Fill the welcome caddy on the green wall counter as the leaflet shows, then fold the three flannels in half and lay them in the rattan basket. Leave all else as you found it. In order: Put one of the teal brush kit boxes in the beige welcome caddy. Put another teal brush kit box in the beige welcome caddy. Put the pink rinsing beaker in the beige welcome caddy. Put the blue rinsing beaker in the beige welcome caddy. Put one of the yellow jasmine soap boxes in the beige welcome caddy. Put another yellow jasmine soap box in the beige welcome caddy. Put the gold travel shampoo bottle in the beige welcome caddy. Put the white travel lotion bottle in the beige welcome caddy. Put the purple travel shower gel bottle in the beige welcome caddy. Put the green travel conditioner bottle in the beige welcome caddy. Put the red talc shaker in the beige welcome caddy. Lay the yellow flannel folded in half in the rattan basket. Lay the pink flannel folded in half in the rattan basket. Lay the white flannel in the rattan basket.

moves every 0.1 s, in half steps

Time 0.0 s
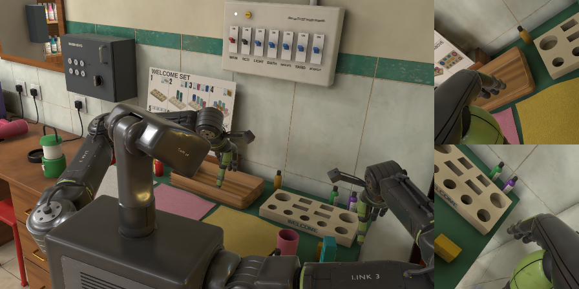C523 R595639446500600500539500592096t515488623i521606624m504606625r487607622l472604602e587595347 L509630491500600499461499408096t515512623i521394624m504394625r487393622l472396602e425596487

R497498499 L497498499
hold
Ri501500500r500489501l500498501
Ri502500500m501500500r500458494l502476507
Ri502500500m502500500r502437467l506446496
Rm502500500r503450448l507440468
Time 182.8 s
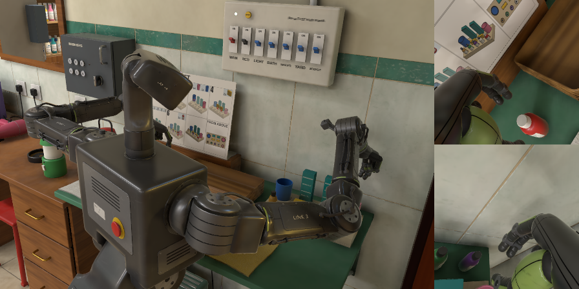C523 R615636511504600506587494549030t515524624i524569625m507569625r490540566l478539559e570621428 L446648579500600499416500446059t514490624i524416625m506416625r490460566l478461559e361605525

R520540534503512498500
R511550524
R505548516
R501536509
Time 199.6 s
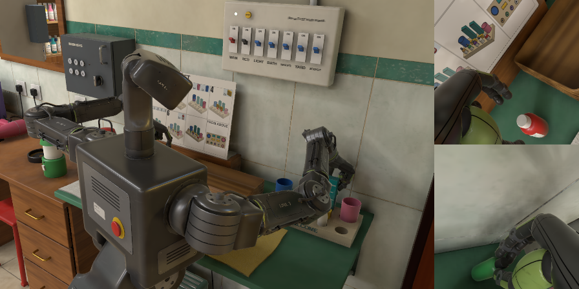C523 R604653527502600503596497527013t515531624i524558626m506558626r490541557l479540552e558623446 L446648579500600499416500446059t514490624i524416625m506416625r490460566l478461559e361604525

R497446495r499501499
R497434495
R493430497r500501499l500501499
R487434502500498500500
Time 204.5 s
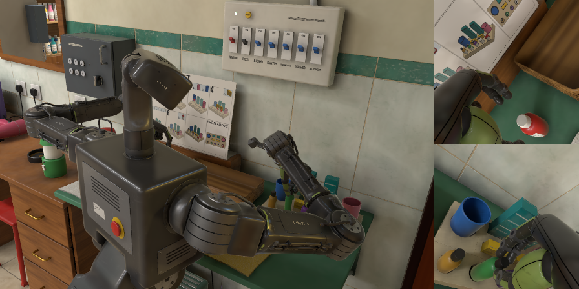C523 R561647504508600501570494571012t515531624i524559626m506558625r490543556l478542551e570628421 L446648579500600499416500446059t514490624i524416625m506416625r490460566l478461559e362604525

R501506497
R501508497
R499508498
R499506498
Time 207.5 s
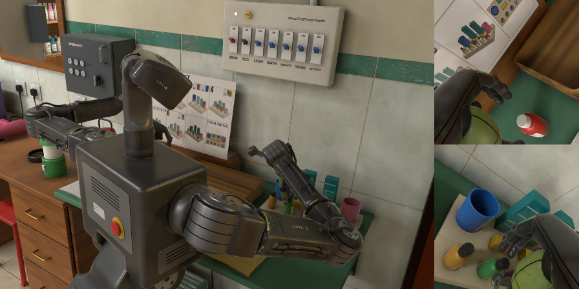C523 R561653505508600501570494571029t515524624i524568625m506568625r490541561l478540556e570632419 L445648579500600499416500446059t514490624i524416625m506416625r490460566l478461559e362604525

R499470496r500500503l500500502
R499452491500498500500t500489500i500511500m500511500r500500502
R498444482500494500500t500477500i500523500m500523500
R496448469498488501500t500471500i500532500m500531500r500500502l501500501
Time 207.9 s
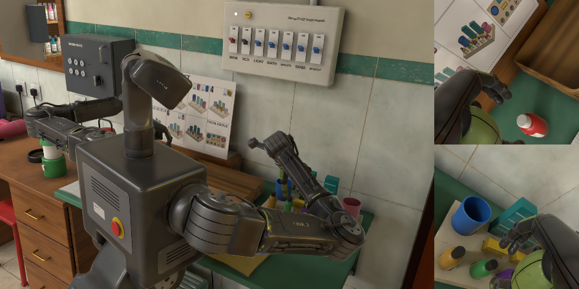C523 R561645503507600501569494573050t515515625i524580625m506579626r490541564l478540558e571628420 L445648579500600499416500446059t514490624i524416625m506416625r490460566l478461559e362604525

R495464456498480504500t500473498i499523500m500527500r500499501
R494476444499474506500r500499501
R494482440499470506500i500505499l500499501
R494482440499470506500i500503499
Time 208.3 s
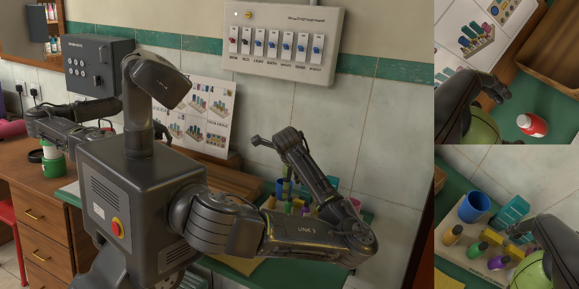C523 R559639492504600501554497584096t515489623i524603625m506606626r490540566l479540559e574627409 L446648579500600499416500446059t514490624i524416625m506416625r490460566l478461559e362604525

R494482440497470507500
R493486435497472507500
R491492429498472504500
R493496423499472503500
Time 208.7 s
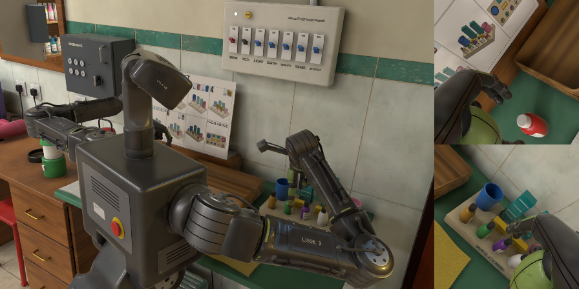C523 R558636478501600500535499594096t515488623i524606624m506606626r490540566l478539559e575626394 L445648579500600499416500446059t514490624i524416625m506416625r490460566l478461559e362604525

R493502416501474502500
R491504415500474500500
R491504415498474501500
R493504416498474501500
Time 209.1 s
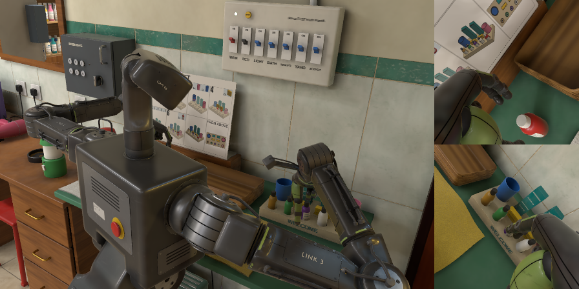C523 R556637460501600500515499599096t515488623i524606624m506606626r490540566l478539559e572624372 L445648579500600499416500446059t514490624i524416625m506416625r490460566l478461559e362604525

R494506415498472501500e457452380
R493504423499476503500
R494502440501482502500
R496502462500488500500
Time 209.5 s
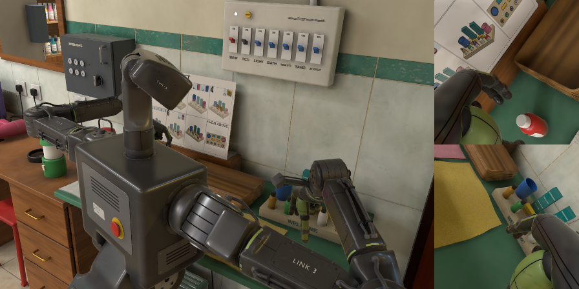C523 R554638444501600501497499600096t515488623i524606624m506606626r490540566l478539559e562612348 L445648579500600500416500446059t514490624i524416625m506416625r490460566l478461559e362604525

R501500483
hold
hold
hold
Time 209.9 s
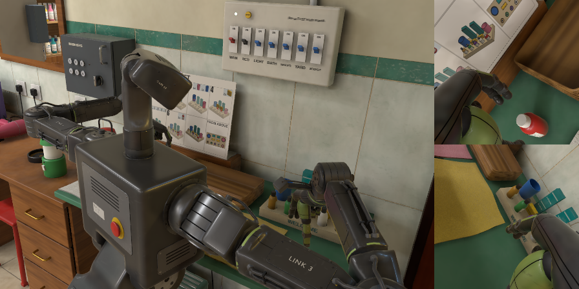C523 R554638442501600500495500600096t515488623i524606624m506606626r490540566l478539559e560609345 L445648579500600500416500446059t514490624i524416625m506416625r490460566l478461559e362604525

hold
hold
R501500502
hold
hold
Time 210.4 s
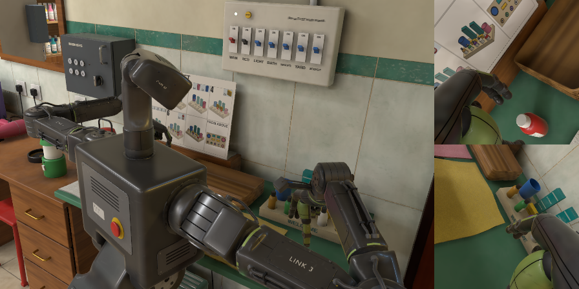C523 R554638442501600500495500600096t515488623i524606624m506606626r490540566l478539559e560610346 L445648579500600500416500446059t514490624i524416625m506416625r490460566l478461559e362604525

hold
hold
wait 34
L501502497502502496500t501495500i500505500m500505500
L501508497504506492500t501498500i500501500m500502500
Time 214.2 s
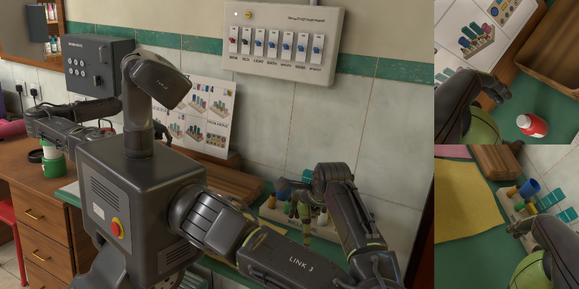C523 R554638442501600500495500600096t515488623i524606624m506606626r490540566l478539559e560610346 L446648579501600500416501446057t515489624i524417625m506417625r490460566l478461559e361604525

L501514497507510488500t501493500i499503500m500503500r500500499
L499518496508512487500t500496500i500505500m500505500r500501500
L499520496506508491500t500496500
L501520497t500496500i500505500m500505500r500500501
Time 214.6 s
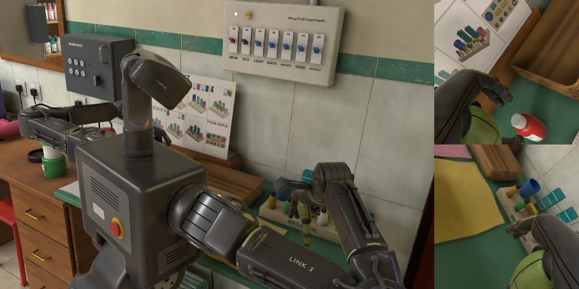C523 R554638442501600500495500600096t515488623i524606624m506606626r490540566l478539559e560610346 L446652578509599505413510453046t515483624i524423625m506423625r490460566l478461559e359604521

L502520499i500505500m500505500
L502518499t500496500
L502516499t500494499i500503500m500503499r500500499
L502512499t499499500i500501500m501501500r500500499
